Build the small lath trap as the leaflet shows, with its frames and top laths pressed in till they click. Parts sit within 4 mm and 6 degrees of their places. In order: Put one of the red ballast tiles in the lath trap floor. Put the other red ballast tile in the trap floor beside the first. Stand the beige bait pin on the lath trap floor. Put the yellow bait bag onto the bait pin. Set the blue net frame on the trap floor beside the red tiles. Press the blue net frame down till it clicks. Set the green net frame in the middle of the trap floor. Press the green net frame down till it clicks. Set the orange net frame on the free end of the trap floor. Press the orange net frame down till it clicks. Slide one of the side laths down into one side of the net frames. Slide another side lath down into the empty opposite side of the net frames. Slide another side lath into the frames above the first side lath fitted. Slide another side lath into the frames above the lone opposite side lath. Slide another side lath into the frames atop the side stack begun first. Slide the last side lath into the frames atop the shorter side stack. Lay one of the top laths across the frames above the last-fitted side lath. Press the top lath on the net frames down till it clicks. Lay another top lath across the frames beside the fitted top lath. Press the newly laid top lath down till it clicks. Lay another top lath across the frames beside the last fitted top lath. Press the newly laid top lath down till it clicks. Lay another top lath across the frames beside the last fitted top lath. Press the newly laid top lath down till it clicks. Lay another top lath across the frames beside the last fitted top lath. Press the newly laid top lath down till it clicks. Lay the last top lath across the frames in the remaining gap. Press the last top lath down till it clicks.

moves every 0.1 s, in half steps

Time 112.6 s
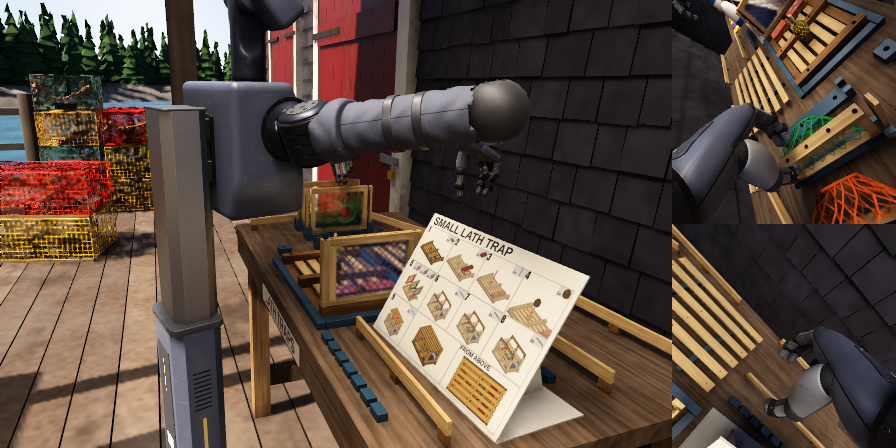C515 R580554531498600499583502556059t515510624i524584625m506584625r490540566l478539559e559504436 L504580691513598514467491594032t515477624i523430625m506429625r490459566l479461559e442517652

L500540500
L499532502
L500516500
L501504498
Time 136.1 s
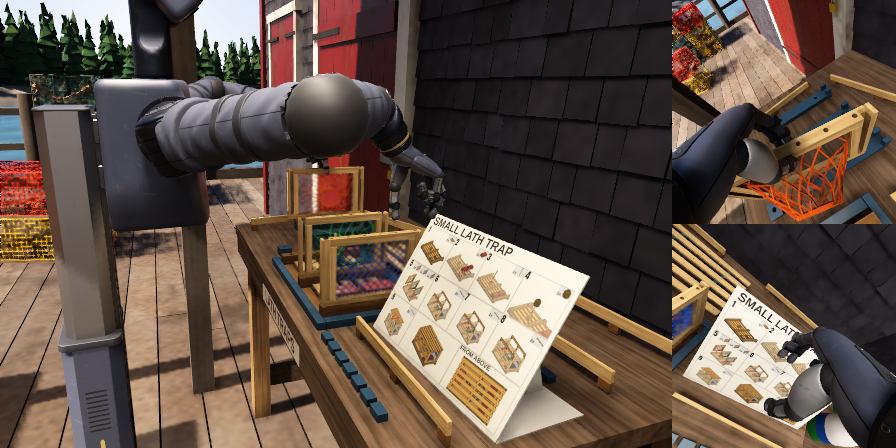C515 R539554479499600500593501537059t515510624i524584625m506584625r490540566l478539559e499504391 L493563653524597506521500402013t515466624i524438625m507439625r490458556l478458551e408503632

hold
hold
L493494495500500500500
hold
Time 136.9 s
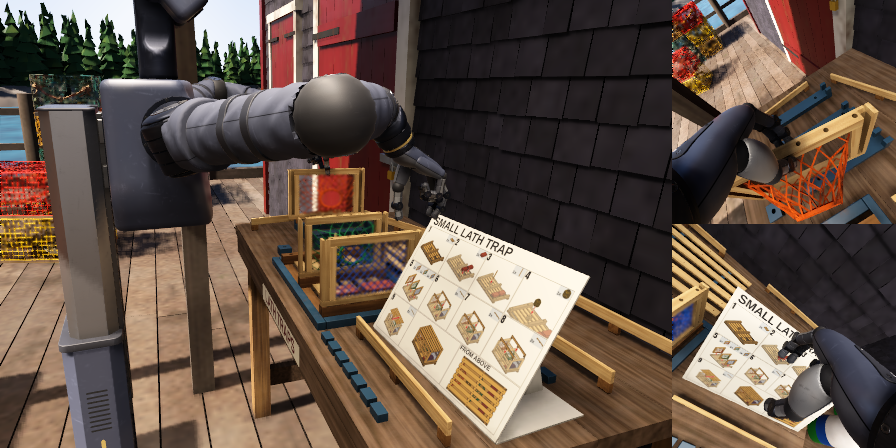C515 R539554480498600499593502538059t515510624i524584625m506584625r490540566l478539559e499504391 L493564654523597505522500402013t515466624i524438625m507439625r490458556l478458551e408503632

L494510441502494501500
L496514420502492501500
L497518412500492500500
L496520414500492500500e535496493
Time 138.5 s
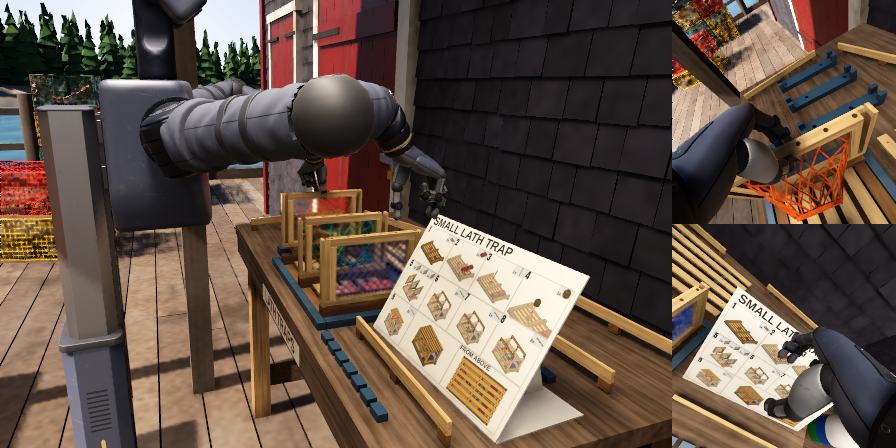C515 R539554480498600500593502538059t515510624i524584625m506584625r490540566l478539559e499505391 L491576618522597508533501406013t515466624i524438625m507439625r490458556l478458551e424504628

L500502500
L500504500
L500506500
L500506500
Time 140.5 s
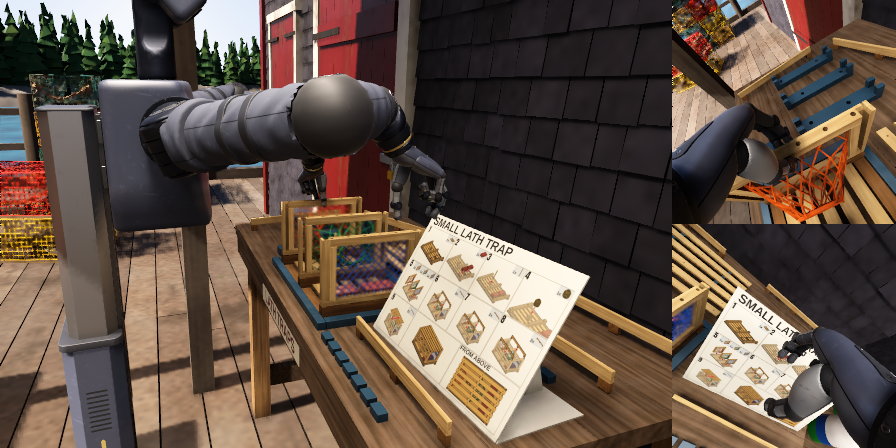C515 R539554480498600500593502538059t515510624i524584625m506584625r490540566l478539559e499505391 L491582618522597508530501405016t516468625i523437625m506438626r490457556l478458551e424507629

Lt500503500i500497500m500497500
Lt500504500i500496500m500496500
Lt500505499i500496500r500502503l501502502
Lt500503499i500499500r500501503l501503504
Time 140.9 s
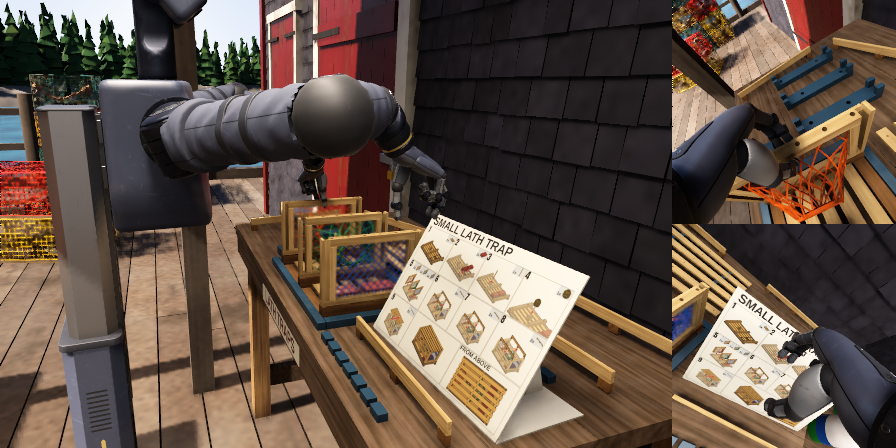C515 R539554480498600500593502538059t515510624i524584625m506584625r490540566l478539559e499505391 L491582618522597508530501405025t516473625i523433625m506434626r490458558l479459552e424507629

Lr500502507l500501504
Lr500501505l500501503
L500496500r500500504
L500480500r500500502l500500502
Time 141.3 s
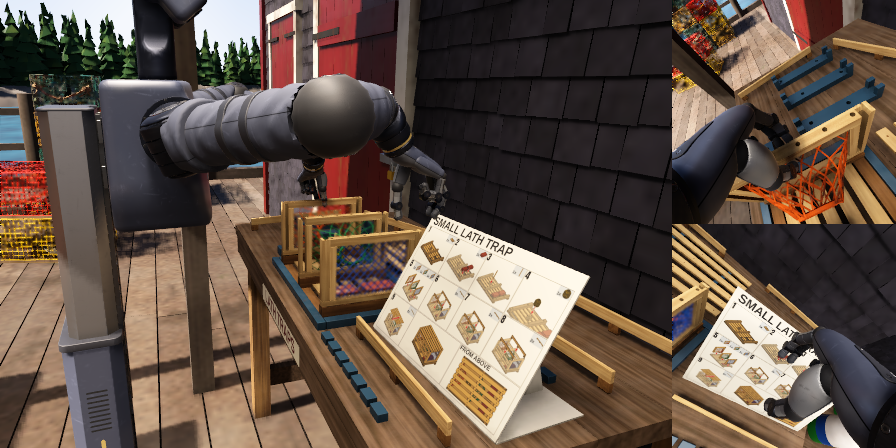C515 R539554480498600500593502538059t515510624i524584625m506584625r490540566l478539559e499505391 L491581618522597508530501405025t516473624i523433625m506434626r490459564l478461556e424507629

L498462499t499497500i500503500m500505499r500501503l500500504
L496466498498500506500t499496500i500504500r500501502e496482498
L492480499496498516500m500505500e506482496
L490492498493496523500t500496500i500504500m500504500e516490493
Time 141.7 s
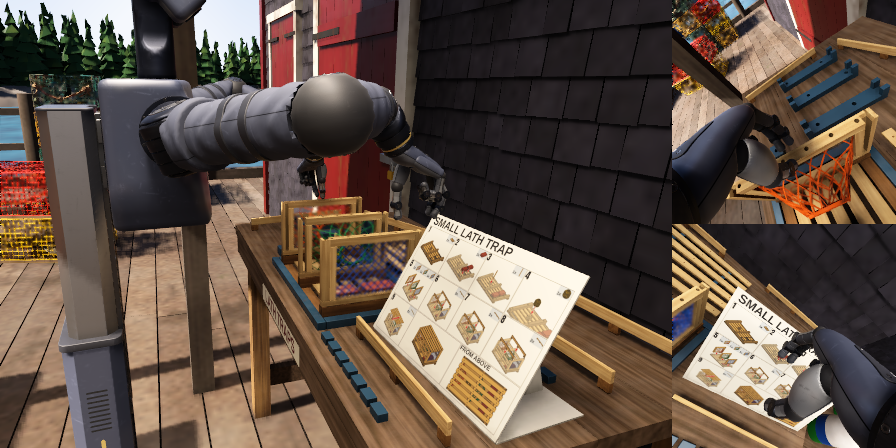C515 R539554480498600500593502538059t515510624i524584625m506584625r490541566l478539559e499504391 L489575618514599506531501405017t515470624i523437625m506439625r490460566l478461560e424503628

L491500496489496526500t500497500i500504500m500504500e518494492
L493502495491496522500t500497500i500504500m500505500e518496492
L493502497494498515500t500496500i500504500m500504500e513498494
L496500498497500507500i500504500m500505500
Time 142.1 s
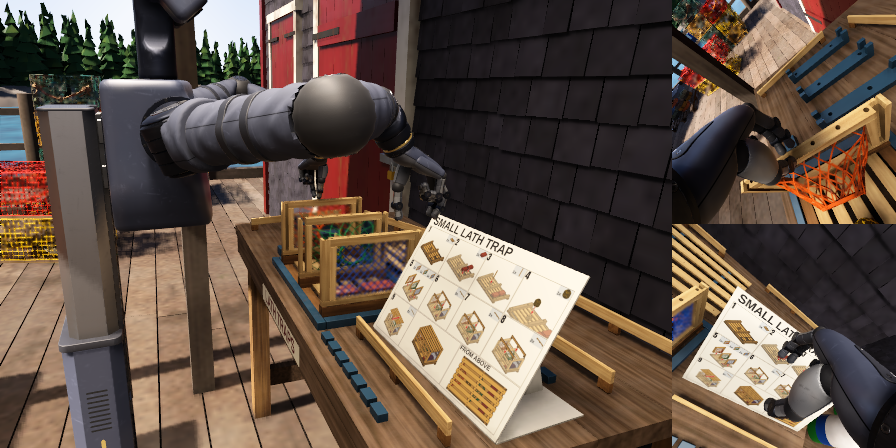C515 R539554480498600500593502538059t515510624i524584625m506584625r490541566l478539559e499504391 L487576617500600500533500406007t515465624i523442625m506444625r490460566l478461560e427503627

L497502501t500496500i500504500m500505500
L497508501t500496500i500504500m500505500
L500514500t500496500i500505500m500503500
L500516500t500496500
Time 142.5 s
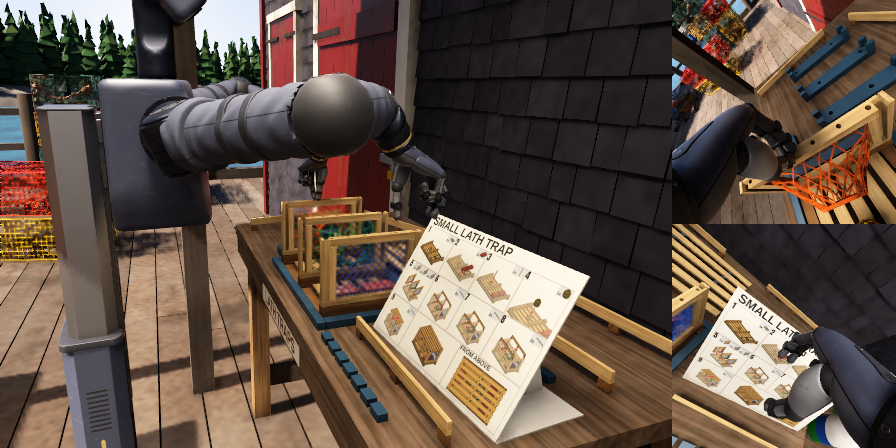C515 R539554480498600500593502538059t515510624i524584625m506584625r490540566l478539559e499504391 L487577617500600500533500406000t515461624i523448625m506450625r490460566l478461560e428503627

L500518500t500498500i500503500
L500526500t500495498i500502499m500502499l501500499
L502530501t501490497i499505498m500504498r500500497l501500497
Lt501489497
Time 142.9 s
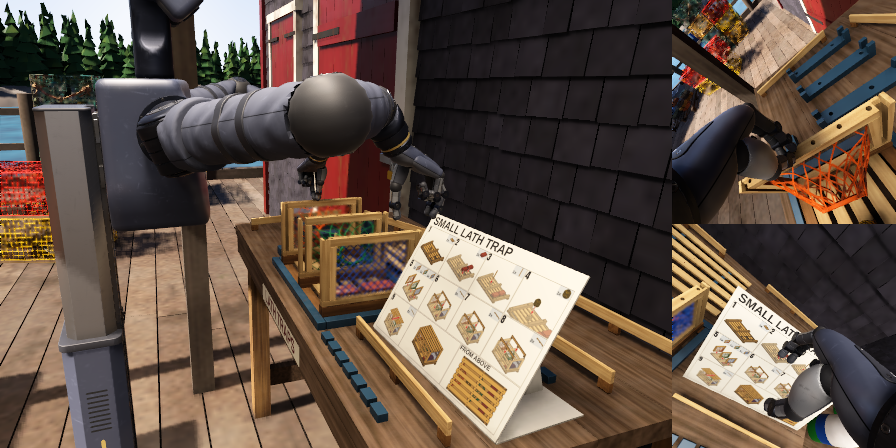C515 R538554479499600500593501538059t515510624i524584625m506584625r490541566l478539559e499504391 L487577617501600501534501406000t515461624i524448626m507451624r490460564l479461558e428504627

L502530501t501488496i499506498m499504498r500500497l500500497
Lt501487495i498507497m499504498r500500497l500500498
Lt501486495i498508497r500500497l501499498
L502528501m500504498l500500498
L502516501t501491497i499504498m500500499r499500500l501500500
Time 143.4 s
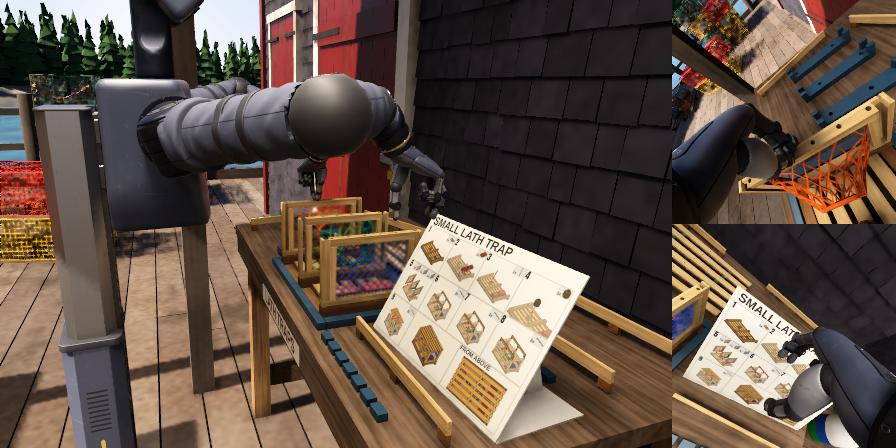C515 R538554479499600500593501538059t515510624i524584625m506584625r490540566l478539559e499504391 L487577617501600501534501406000t515460624i523447626m506452624r490460560l479460554e428504627

R505504504t500504500i499495500m500496500 L502502501t500501499i500497499m500492500r500500503l500500502
R503522488507502503500t500512500i499488500m500488500 L501488503t500508500i501491500m500487501r500500504l500500502
R499540471516504504500t500512500i500488500m500488500 L501476503500502500500t500510501i501490501m500489501l500500502
R494546461517506505500t500511500i500488500m500488500 L497474497500514500500r500500502l500500502
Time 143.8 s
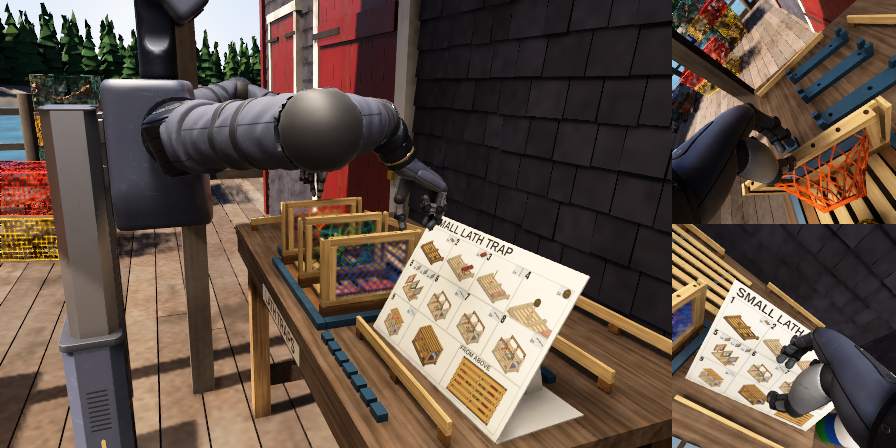C515 R539560476496600507593501536037t515520625i524572625m506572625r490541566l478539559e495508387 L487575618500600500531500405012t515467624i524440625m506439625r490460564l479460557e427503627

R493544463516504504500t500508500i500495500m500495500 L498478495498526499500r500500502
R495548465514504503500t500503500i500496500m500495500 L501480498498532499500t500501500l500500502e474486507
R496556466512504503500i500499500m500499500 L501482503498532499500r500499501e472484506
R497570460507502503500t500503499i500496499m500496499r500500499 L497478501500532500500
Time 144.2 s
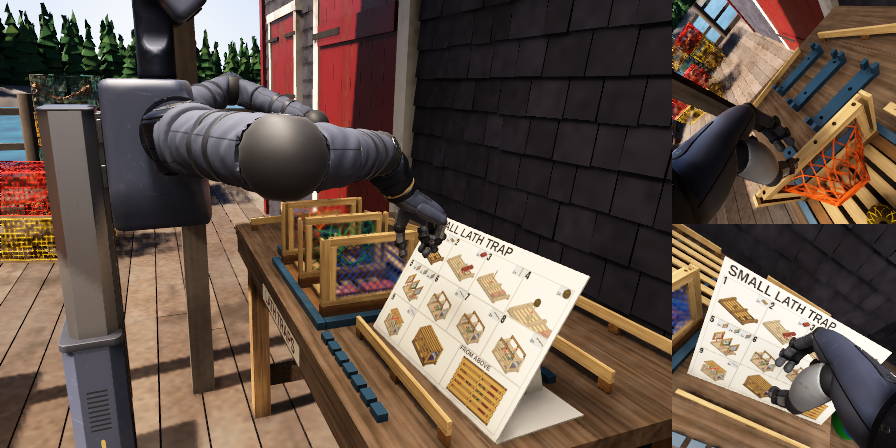C515 R538572469494598517594500533027t515525625i524567625m506567626r490540566l478539559e486514379 L487570617500600499508499400015t515468624i524438626m506438625r490460566l479460559e421500628

R495580453504500502500t500502500i500499500m500499500r500499500 L495474496500532500500
R493584448t500505499i500498500m500497499r500500499 L496470494500532500500
R492584445t500509498i499496499m500496499r500500497l501500498 L496468494500532500500
R493584448t500499500i500501500m500501500r500500501l501500500 L493468495500532500500
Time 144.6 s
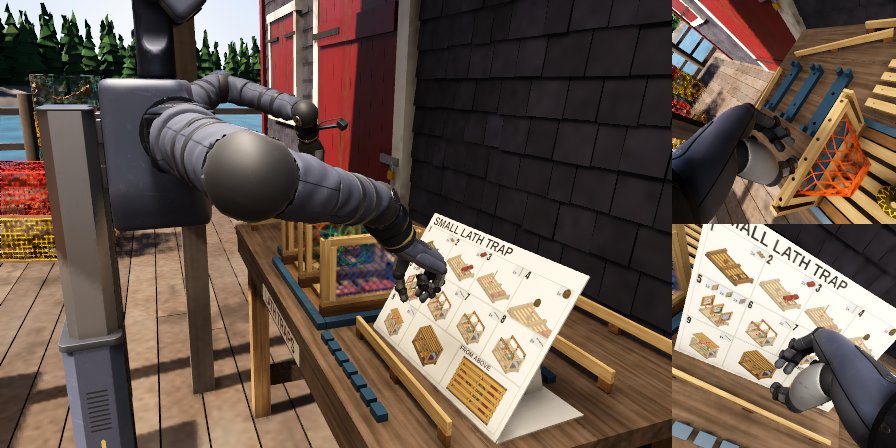C515 R536590457493598518594500533016t515532623i523563625m506563624r490540564l479539558e478519374 L486563616500600499483499401015t515468624i524438626m506438625r490460566l479460559e414499630

R494584450r500500501l500500501 L493468497500534500500
R494582450 L494468498500534500500
R494580452 L495470496500532500500
R496568457 L495474496500528500500
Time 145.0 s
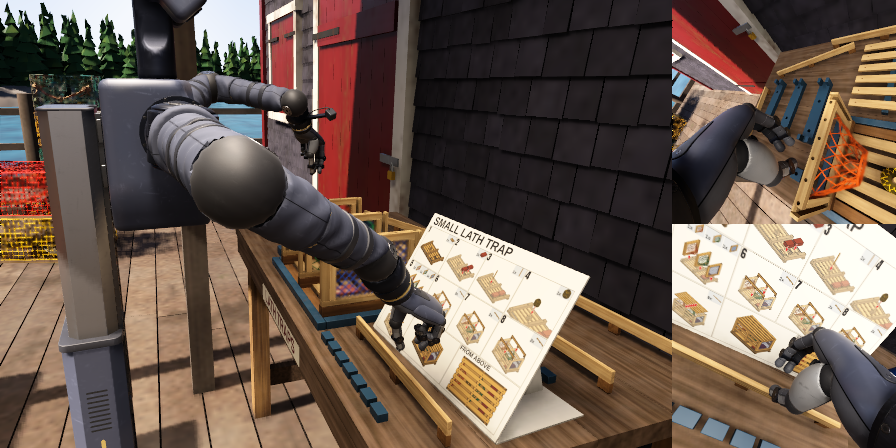C515 R535608447493598518594500534024t515527624i524566625m506566625r490540566l478539560e475520373 L485556615499600500459499409015t515468624i524438626m506438625r490460566l479460559e405499632

R496552468 L497480497500522500500
R498528484
L500498500
L500500500500500500500
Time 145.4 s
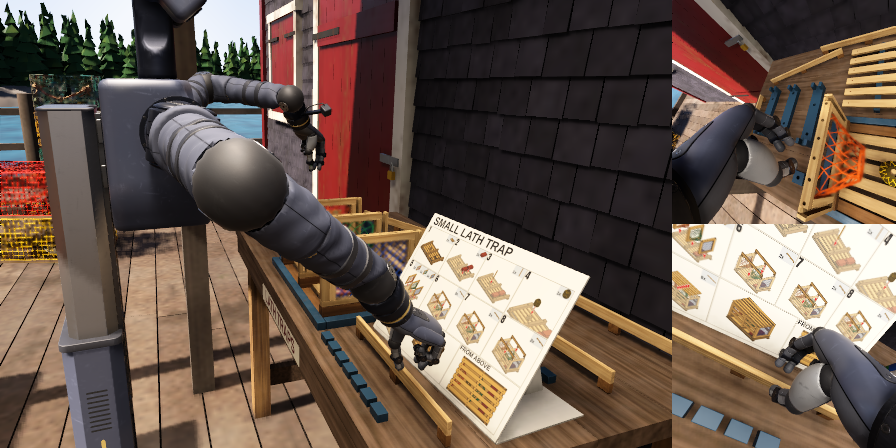C515 R535613443493598518594500533024t515527624i524566625m506566625r490540566l478539560e476521373 L484554615499600500453499412015t515468624i524438626m506438625r490460566l479460559e402500632

Le501494498
hold
hold
R501520498
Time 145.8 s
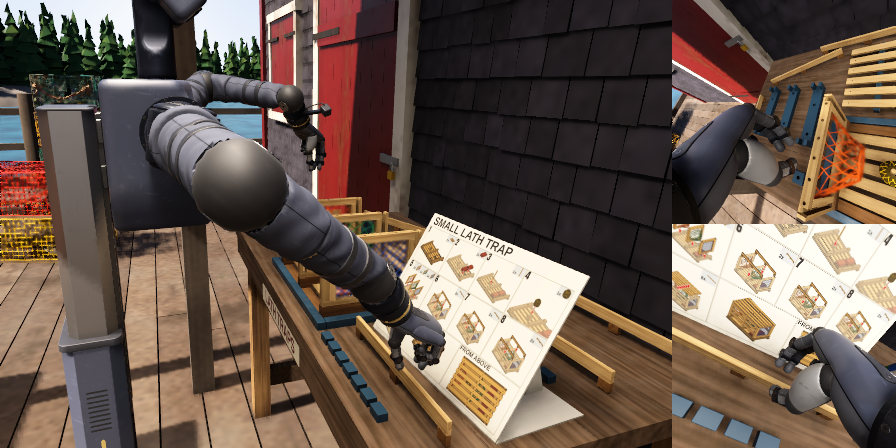C515 R535614443494598518594500533024t515527624i524566625m506566625r490540566l478539560e476521373 L484554615499600500453500412015t515468624i524438626m506438625r490460566l479460559e402499632

R500538500
R499542502
R499534502
R500518500
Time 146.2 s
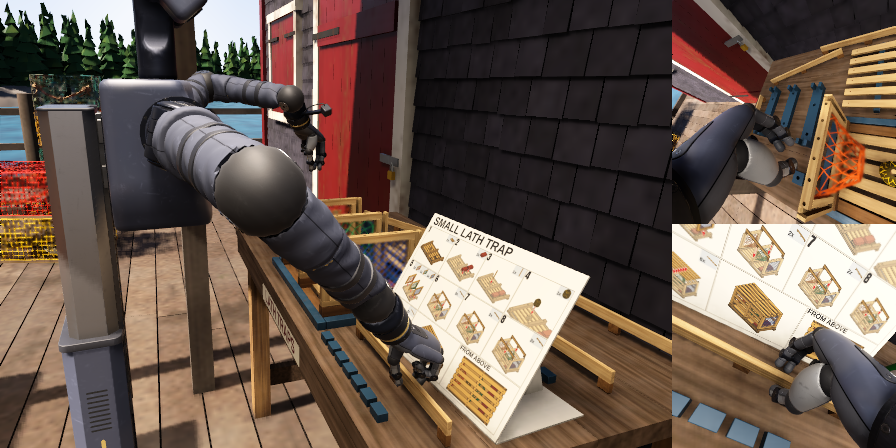C515 R535622444493598518594500534024t515527624i524566625m506566625r490540566l478539560e480523375 L485554615499600500453500412015t515468624i524438626m506438625r490460566l479460559e402499632

hold
hold
Rt500504500i500497500m500496500
Rt500505500i500496500
